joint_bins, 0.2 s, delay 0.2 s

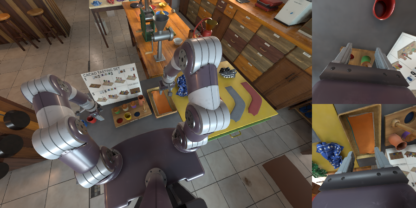R joints 5 5 37 106 2 23 -6, 415 -215 232, 16 0 -99, 0 100 0, 60. L joints 15 33 35 90 2 22 -102, 433 287 111, 1 -1 -100, 100 8 1, 69. Torso joints 827. Base. Camera 5 -19 845, 47 -15 -87, -30 -96 0

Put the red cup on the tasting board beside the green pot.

128 128 128 128 128 128 128 164 141 140 121 113 128 137 115 196 128 128 128 128
